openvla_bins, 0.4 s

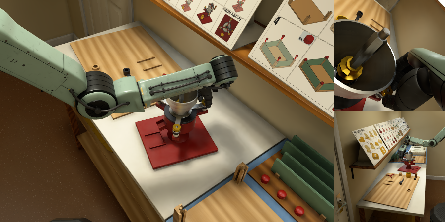R 137 -38 1047, 10 68 73, -14 -71 69, 15, tips 14 38 148, 32 71 149, 8 73 149, -13 52 67. Base. Camera 885, 3 -70 -71

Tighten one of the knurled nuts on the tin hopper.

128 128 128 126 151 151 0 131 129 127 128 128 128 128 128 128 128 128 128 128 128 128
